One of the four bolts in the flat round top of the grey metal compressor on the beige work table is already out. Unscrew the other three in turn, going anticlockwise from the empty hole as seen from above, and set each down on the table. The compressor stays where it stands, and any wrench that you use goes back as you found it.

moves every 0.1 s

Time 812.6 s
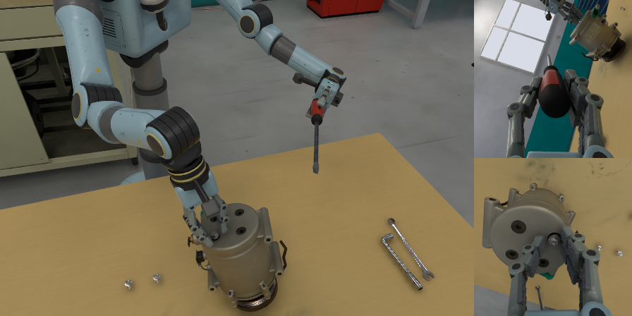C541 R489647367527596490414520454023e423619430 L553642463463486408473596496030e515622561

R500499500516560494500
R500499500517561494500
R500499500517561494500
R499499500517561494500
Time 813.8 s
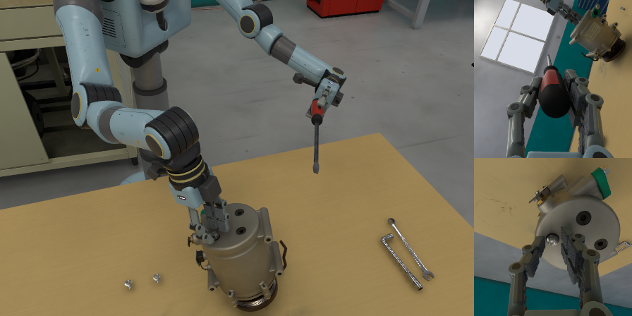C541 R488647367527596490560491579023e423619430 L553642463463486408473596496030e515622561

R499499501516561494500
R500499501517561494500
R500499501517561494500
R500499501517561494500
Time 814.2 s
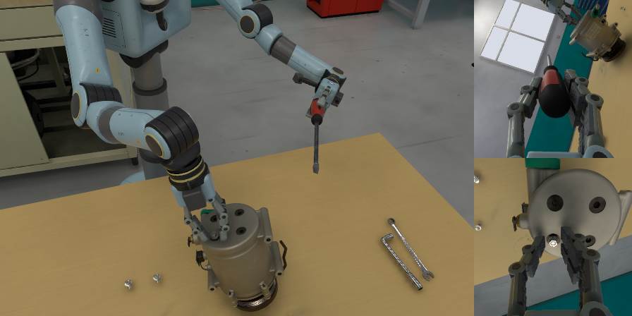C541 R488647367527596490596474505023e423619430 L553642463463486408473596496030e515622561

R499499501516561494500
R499499501516561494500
R500499501516561494500
R500499501517561494500
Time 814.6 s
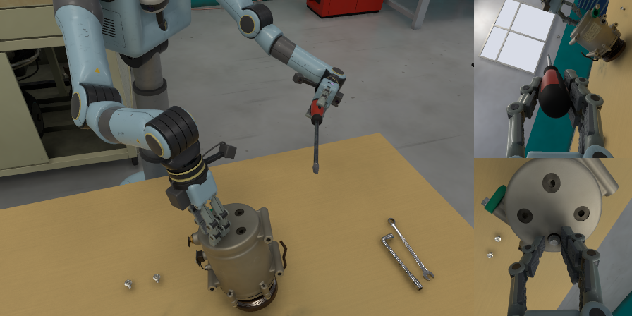C541 R488647367527596490571473435023e423619430 L553642463463486408473596496030e515622561

R501499501517561494500
R500499500513548495500
R500499501507526497500
hold
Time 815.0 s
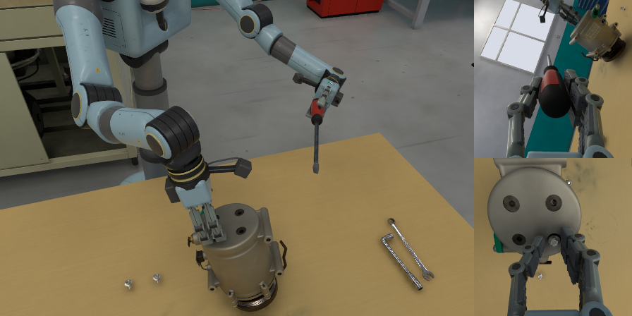C541 R488647367527596490505489401023e423619430 L553642463463486408473596496030e515622561

hold
hold
R499500500500500500483
hold
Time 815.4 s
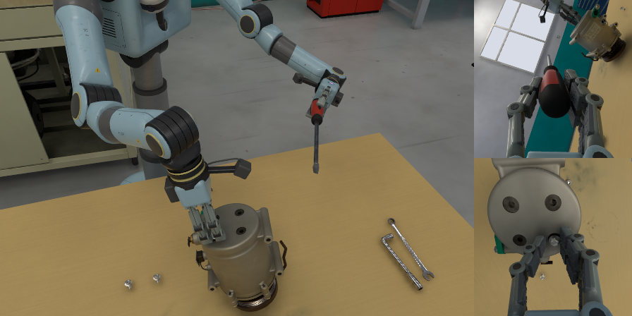C541 R488647367527596491504489401016e423619430 L553642463463486408473596496030e515622561

hold
hold
hold
hold
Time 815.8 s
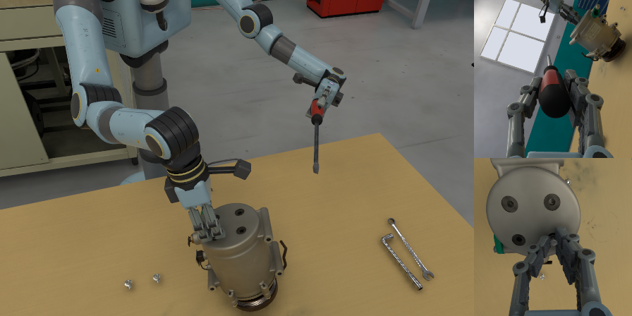C541 R488647367527596491504489401007e423619430 L553642463463486408473596496030e515622561

R500499500496487502500
R500499500490465504500
R500499500485447505500
R499499500484440505500
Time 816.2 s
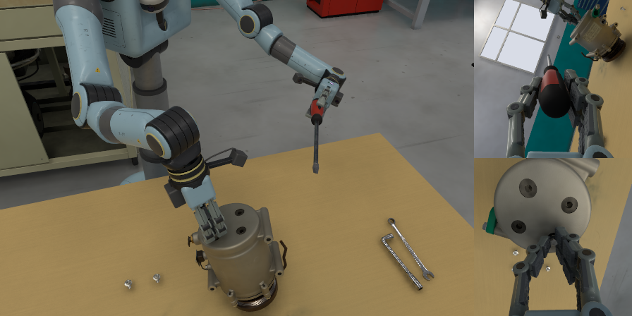C541 R488647367526596490543479412007e423619430 L553642463463486408473596496030e515622561

R499499499484439506500
R500499500483439506500
R500499500483439506500
R500499500484439506500
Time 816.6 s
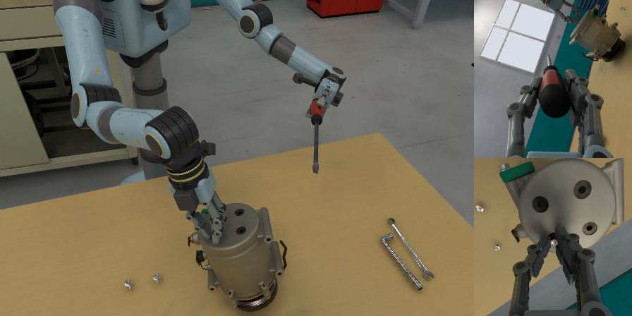C541 R488647367527596489594472479007e423619430 L553642463463486408473596496030e515622561

R500499500484439506500
R500499500484439506500
R500499500483439506500
R500499500484439506500
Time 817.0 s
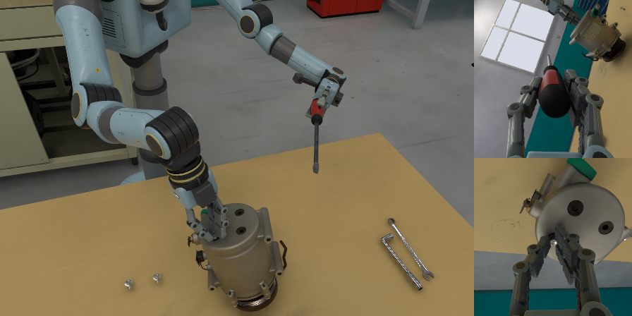C541 R488647367526596490571488569007e423619430 L553642463463486408473596496030e515622561

R501499500484438506500
R501499500484438506500
R501499501483439506500
R500499501483439506500
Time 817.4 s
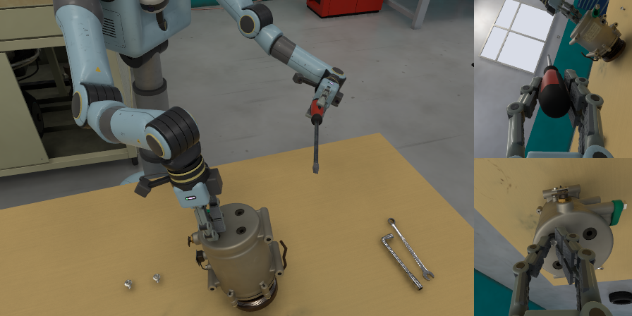C541 R488647367526596490496512599007e424619430 L553642463463486408473596496030e515622561

R500499501484439506500
R500499500484439506500
R500499500484439506500
R500499501484439506500
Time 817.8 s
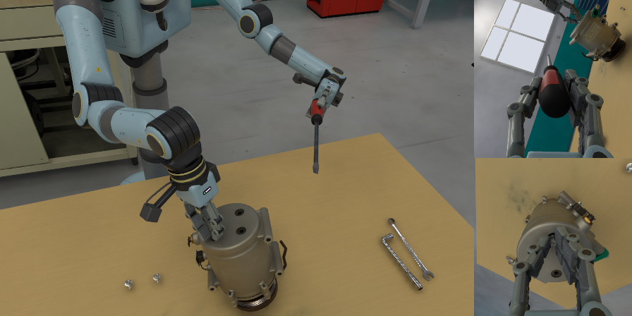C541 R488647367526596490423527558007e424618430 L553642463463486408473596496030e515622561

R500499501484439506500
R500499501483439505500
R500499501483439505500
R499499501484439506500
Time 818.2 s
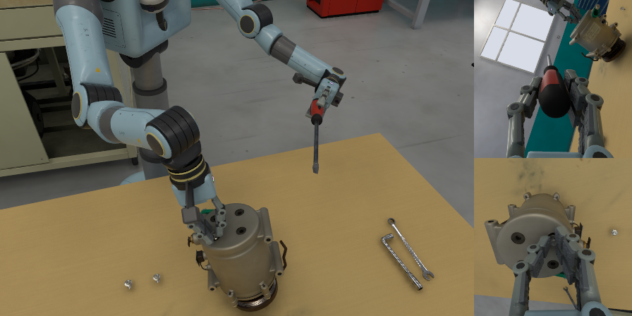C541 R489647367527596490406524476007e424619430 L553642463463486408473596496030e515622561

R499499501487451505515
R500499501493473502500
hold
hold
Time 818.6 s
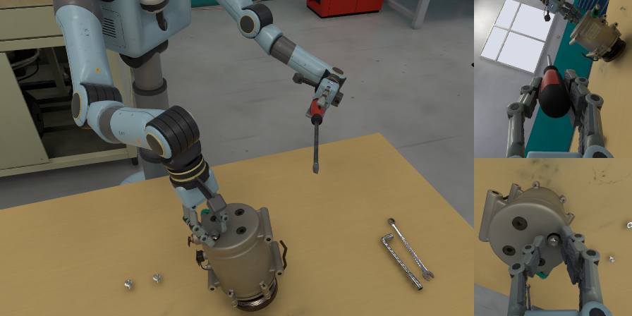C541 R489647367527596490419517444022e424619430 L553642463463486408473596496030e515622561

hold
hold
R499500500503513499500
R499500500509535497500
R500499500514553495500
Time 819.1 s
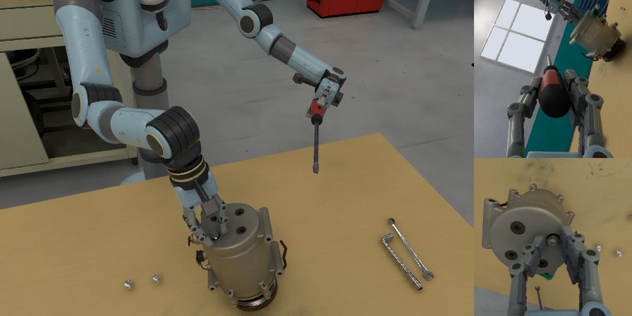C541 R489647367527596490410521462022e424619430 L553642463463486408473596496030e515622561

R500499500516560494500
R499499500517561494500
R499500500517561494500
R499499500516561494500
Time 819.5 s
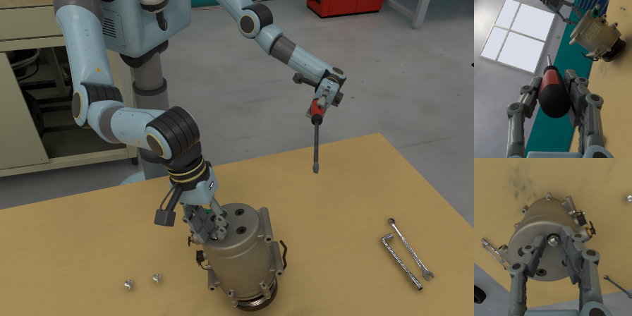C541 R488647367527596490415528545022e424619430 L553642463463486408473596496030e515622561

R499499500516561494500
R499499500516561494500
R499499500517561494500
R499500501517561494500
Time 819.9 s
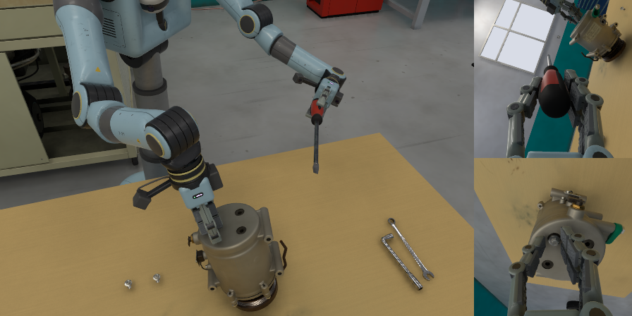C541 R488647367527596490481516597022e424619430 L553642463463486408473596496030e515622561

R499500501516561494500
R499500501516561494500
R499499501516561494500
R499499501517561494500
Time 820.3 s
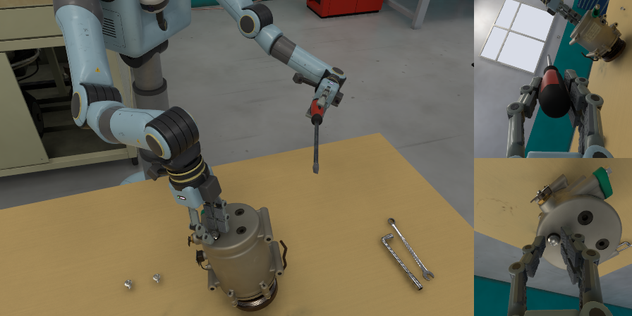C541 R488647367527596490560492579022e423619430 L553642463463486408473596496030e515622561

R499499501517561494500
R500499501516561494500
R500499501516561494500
R500500501516561494500
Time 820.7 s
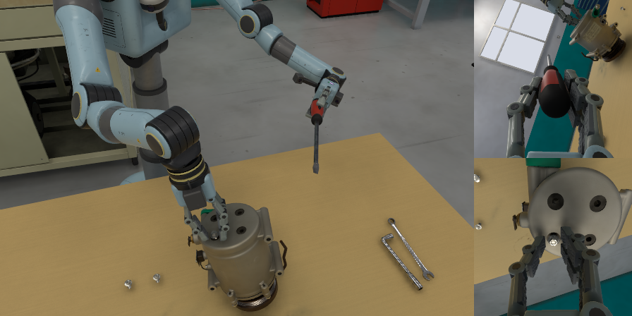C541 R488647367526596490596474505022e423619430 L553642463463486408473596496030e515622561

R499499501516561494500
R500499501516561494500
R500499501516561493500
R500499501516561493500
